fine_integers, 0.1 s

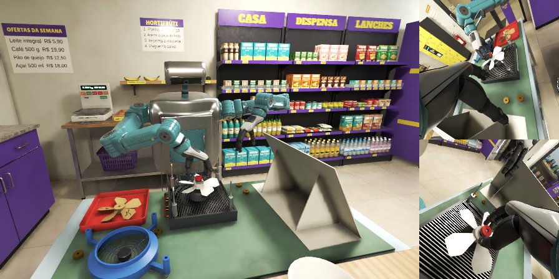R 527 -4 921, 0 -1 -100, -8 100 -1, 30, tips 15 24 124, 24 69 125, 6 69 125. L 418 235 995, 0 0 -100, -57 82 0, 96, tips 15 12 123, 24 -106 124, 6 -106 126. Base. Camera 1263 -117 1291, -94 20 -28, 21 98 -1
52735,-373,92073,-1262,31362,-104,2969,1517,2431,12405,2403,6929,12524,619,6871,12487,41817,23497,99495,-9285,29970,-45,9600,1506,1203,12300,2407,-10577,12396,619,-10638,12560,0,0,0

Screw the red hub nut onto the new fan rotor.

52678,-265,92022,-1264,31403,-33,2178,1517,2830,12405,2403,6429,12524,619,6471,12487,41818,23494,99493,-9284,29970,-44,9600,1496,1219,12342,2413,-10617,12488,626,-10660,12556,-2,0,0
